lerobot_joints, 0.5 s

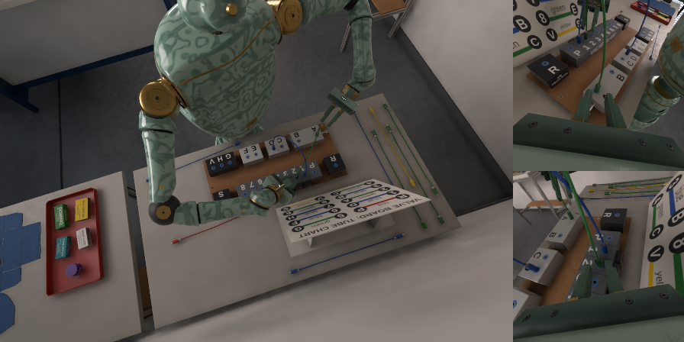R joints 70 42 -91 100 -77 41 -71, 431 -32 902, -4 81 -59, 100 5 -1, 24. L joints 36 79 -58 117 139 -53 112, 349 230 925, 4 -80 -60, -100 -5 0, 24. Torso joints 342. Base. Camera 591 -269 1801, -29 16 -94, 65 76 -7
{"right_j1.pos": 69.9, "right_j2.pos": 42.3, "right_j3.pos": -91.0, "right_j4.pos": 100.5, "right_j5.pos": -76.7, "right_j6.pos": 41.1, "right_j7.pos": -71.1, "right_grip.pos": 21, "left_j1.pos": 35.9, "left_j2.pos": 79.3, "left_j3.pos": -57.7, "left_j4.pos": 117.3, "left_j5.pos": 139.3, "left_j6.pos": -52.9, "left_j7.pos": 112.5, "left_grip.pos": 21, "t1.pos": 342.1, "forward.pos": 0.0, "left.pos": 0.0, "turn_left.pos": 0.0}

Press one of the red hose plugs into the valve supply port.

{"right_j1.pos": 71.8, "right_j2.pos": 45.8, "right_j3.pos": -89.3, "right_j4.pos": 103.8, "right_j5.pos": -76.0, "right_j6.pos": 43.3, "right_j7.pos": -72.5, "right_grip.pos": 21, "left_j1.pos": 37.5, "left_j2.pos": 87.2, "left_j3.pos": -54.1, "left_j4.pos": 118.4, "left_j5.pos": 148.9, "left_j6.pos": -59.0, "left_j7.pos": 109.4, "left_grip.pos": 21, "t1.pos": 342.1, "forward.pos": 0.0, "left.pos": 0.1, "turn_left.pos": 0.0}
